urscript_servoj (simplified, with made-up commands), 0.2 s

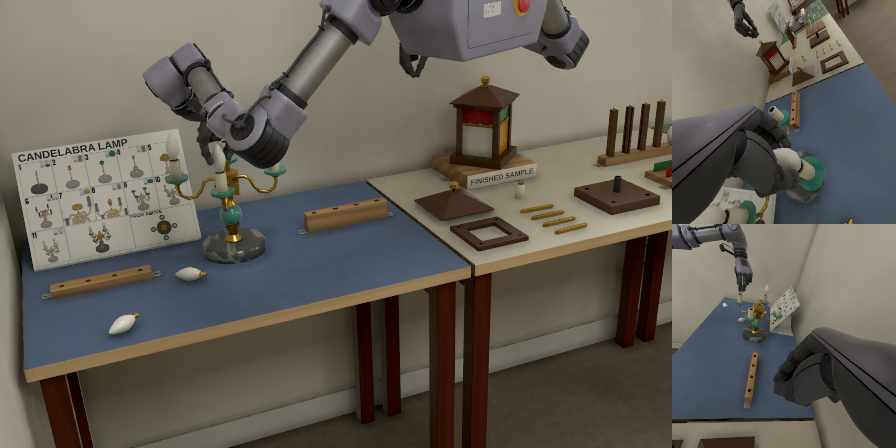R joints 4 47 129 83 -83 -6, 395 -256 376, -21 25 -94, 66 75 5, 0, tips 15 41 124, 21 52 125, 5 49 125, -12 41 60, -27 39 55. L joints 10 41 107 79 -97 -62, 427 351 291, 0 0 -100, -11 99 0, 31, tips 15 -24 124, 22 -69 125, 5 -69 125, -11 -40 66, -27 -38 59. Torso joints 710. Base. Camera -1017 1212 831, 71 -58 -40, -65 -76 -5
right: servoj([0.0698, 0.8259, 2.2465, 1.4444, -1.4470, -0.1040])
right: rq_move(255)
right: set_thumb([0.015, 0.041, 0.124])
right: set_index([0.021, 0.052, 0.125])
right: set_middle([0.005, 0.049, 0.125])
right: set_ring([-0.012, 0.041, 0.060])
right: set_little([-0.027, 0.039, 0.055])
left: servoj([0.1691, 0.7178, 1.8722, 1.3850, -1.6978, -1.0817])
left: rq_move(174)
left: set_thumb([0.015, -0.024, 0.124])
left: set_index([0.022, -0.069, 0.125])
left: set_middle([0.005, -0.069, 0.125])
left: set_ring([-0.011, -0.040, 0.066])
left: set_little([-0.027, -0.038, 0.059])
set_torso([0.710])
set_base([0.000, 0.000, 0.0000])

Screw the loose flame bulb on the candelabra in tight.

right: set_thumb([0.016, 0.045, 0.123])
right: set_index([0.021, 0.049, 0.124])
right: set_middle([0.005, 0.049, 0.124])
right: set_ring([-0.011, 0.041, 0.060])
left: servoj([0.1683, 0.7176, 1.8732, 1.3841, -1.6973, -1.0814])
left: rq_move(190)
left: set_thumb([0.015, -0.028, 0.123])
left: set_index([0.022, -0.065, 0.125])
left: set_middle([0.005, -0.065, 0.125])
left: set_ring([-0.011, -0.040, 0.065])
set_base([0.000, 0.000, -0.0002])
